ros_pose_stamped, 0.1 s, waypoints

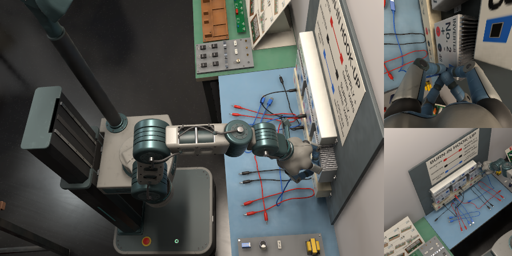R 647 -115 251, 57 4 -82, 60 -70 38, 0, tips 0 -20 154, 9 0 151, 0 -9 139, -19 0 155. Base. Camera 469 -579 1377, -15 48 -87, 99 3 -16
pose: {position: {x: 0.6475, y: -0.1147, z: 0.2510}, orientation: {x: 0.879, y: 0.372, z: 0.282, w: 0.097}}
gripper: {position: 0.0000}
thumb: {thumb_x: 0.0000, thumb_y: -0.0197, thumb_z: 0.1540}
index: {index_x: 0.0087, index_y: 0.0000, index_z: 0.1511}
middle: {middle_x: 0.0000, middle_y: -0.0088, middle_z: 0.1386}
ring: {ring_x: -0.0187, ring_y: 0.0000, ring_z: 0.1545}
base: {forward: 0.0000, left: 0.0000, turn_left: 0.000}

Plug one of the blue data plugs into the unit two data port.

pose: {position: {x: 0.6494, y: -0.1139, z: 0.2535}, orientation: {x: 0.877, y: 0.373, z: 0.282, w: 0.104}}
thumb: {thumb_x: -0.0010, thumb_y: 0.0014, thumb_z: 0.1420}
index: {index_x: -0.0134, index_y: 0.0000, index_z: 0.1337}
middle: {middle_x: 0.0000, middle_y: -0.0094, middle_z: 0.1390}
ring: {ring_x: 0.0171, ring_y: 0.0000, ring_z: 0.1286}
base: {forward: 0.0004, left: 0.0000, turn_left: 0.000}
